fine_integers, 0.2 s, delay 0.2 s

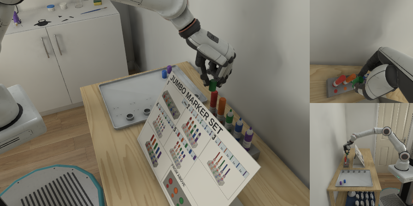R 679 -455 224, -2 0 -100, 61 -79 -1, 6, tips 22 49 177, 23 88 178, 9 64 89, -15 61 80, -31 59 72. Base. Camera 130 -900 715, 44 63 -64, 79 -61 -6
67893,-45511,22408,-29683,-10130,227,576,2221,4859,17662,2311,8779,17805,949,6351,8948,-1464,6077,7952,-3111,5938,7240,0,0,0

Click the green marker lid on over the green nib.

69436,-52704,19336,-29906,-10065,188,0,2466,7057,16958,2597,6592,17080,940,6320,8994,-1430,6066,7943,-3046,5929,7247,1,-5,0
